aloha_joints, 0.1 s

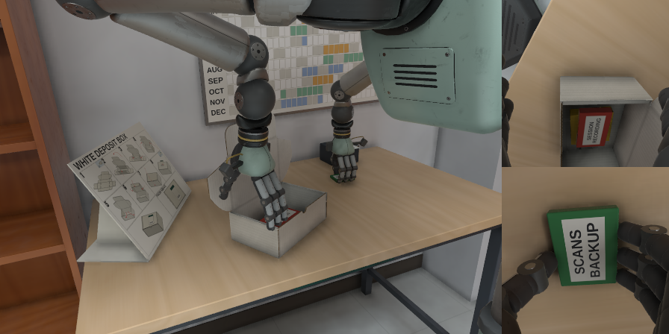R joints 78 31 -124 52 -51 14 -41, 611 -369 17, 0 0 -100, -94 34 0, 50, tips 0 -33 145, 23 34 146, 0 34 146, -23 34 146. L joints 99 40 -123 136 -68 -21 19, 365 193 171, 13 3 -99, 95 29 14, 126, tips 0 75 145, 23 -74 147, 0 -74 147, -23 -74 147. Torso joints 855. Base. Camera -210 558 511, 79 -51 -35, -56 -83 -6
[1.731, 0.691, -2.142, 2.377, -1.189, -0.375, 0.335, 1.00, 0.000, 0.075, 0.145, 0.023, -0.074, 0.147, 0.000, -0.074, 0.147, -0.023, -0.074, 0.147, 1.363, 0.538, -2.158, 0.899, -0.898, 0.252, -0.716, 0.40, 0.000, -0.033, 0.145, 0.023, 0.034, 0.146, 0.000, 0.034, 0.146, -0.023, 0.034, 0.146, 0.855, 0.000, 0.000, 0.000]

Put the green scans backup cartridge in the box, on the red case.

[1.731, 0.692, -2.142, 2.381, -1.190, -0.377, 0.338, 1.00, 0.000, 0.075, 0.145, 0.023, -0.074, 0.147, 0.000, -0.074, 0.146, -0.023, -0.074, 0.147, 1.460, 0.614, -2.134, 1.050, -0.968, 0.203, -0.692, 0.28, 0.000, -0.023, 0.143, 0.023, 0.028, 0.145, 0.000, 0.027, 0.145, -0.023, 0.027, 0.146, 0.855, 0.000, 0.000, 0.000]
